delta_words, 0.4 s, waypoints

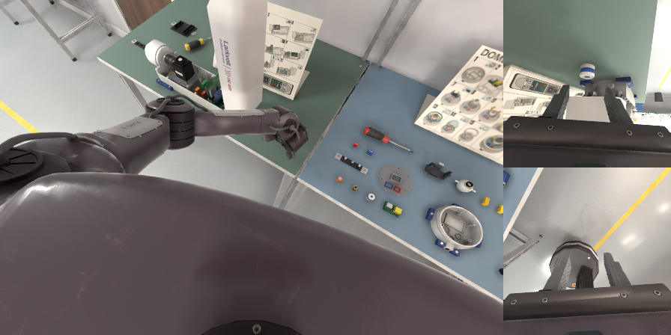R 524 554 -191, 0 100 0, 18 0 -98, 50. L 51 676 485, -34 61 71, -90 0 -43, 53. Base. Head 20 66. Camera 1607, 0 91 41, 100 0 0

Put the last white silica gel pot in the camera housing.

R right 0 L left 29 down 50 away 60
